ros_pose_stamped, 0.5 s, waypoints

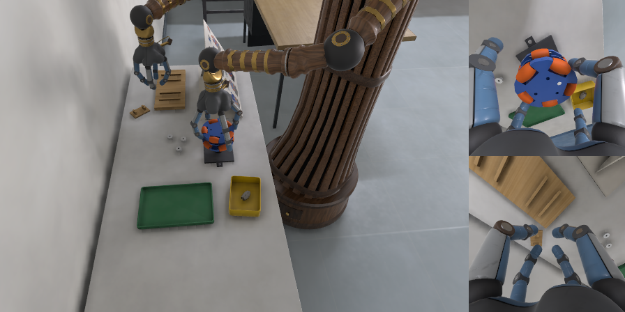R 639 -512 152, 0 0 -100, 70 71 0, 48, tips 0 -38 179, 29 0 179, 0 30 179, -29 0 180. L 642 -122 124, 6 15 -99, -92 39 0, 115, tips 0 68 179, 115 0 177, 0 -67 178, -116 0 177. Base. Camera 1259 535 991, -49 -45 -75, -69 72 2
right_pose: {position: {x: 0.6390, y: -0.5122, z: 0.1518}, orientation: {x: -0.380, y: -0.925, z: 0.000, w: 0.001}}
right_gripper: {position: 0.0483}
right_thumb: {thumb_x: 0.0000, thumb_y: -0.0382, thumb_z: 0.1790}
right_index: {index_x: 0.0287, index_y: -0.0002, index_z: 0.1795}
right_middle: {middle_x: -0.0003, middle_y: 0.0297, middle_z: 0.1795}
right_ring: {ring_x: -0.0288, ring_y: 0.0000, ring_z: 0.1796}
left_pose: {position: {x: 0.6417, y: -0.1216, z: 0.1242}, orientation: {x: -0.550, y: 0.831, z: 0.045, w: 0.068}}
left_gripper: {position: 0.1150}
left_thumb: {thumb_x: 0.0000, thumb_y: 0.0680, thumb_z: 0.1787}
left_index: {index_x: 0.1149, index_y: 0.0000, index_z: 0.1768}
left_middle: {middle_x: 0.0004, middle_y: -0.0666, middle_z: 0.1781}
left_ring: {ring_x: -0.1162, ring_y: 0.0000, ring_z: 0.1774}
base: {forward: 0.0000, left: 0.0000, turn_left: 0.000}

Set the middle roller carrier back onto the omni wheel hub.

right_pose: {position: {x: 0.6393, y: -0.5122, z: 0.1517}, orientation: {x: -0.380, y: -0.925, z: 0.000, w: 0.002}}
right_gripper: {position: 0.0300}
right_thumb: {thumb_x: 0.0000, thumb_y: -0.0249, thumb_z: 0.1774}
right_index: {index_x: 0.0212, index_y: -0.0002, index_z: 0.1770}
right_middle: {middle_x: -0.0003, middle_y: 0.0218, middle_z: 0.1770}
right_ring: {ring_x: -0.0213, ring_y: 0.0000, ring_z: 0.1771}
left_pose: {position: {x: 0.6399, y: -0.1201, z: 0.1220}, orientation: {x: -0.550, y: 0.831, z: 0.044, w: 0.072}}
left_gripper: {position: 0.1000}
left_thumb: {thumb_x: 0.0000, thumb_y: 0.0294, thumb_z: 0.1676}
left_middle: {middle_x: -0.0004, middle_y: -0.0132, middle_z: 0.1584}
left_ring: {ring_x: -0.1165, ring_y: 0.0000, ring_z: 0.1766}
base: {forward: 0.0001, left: 0.0000, turn_left: 0.000}
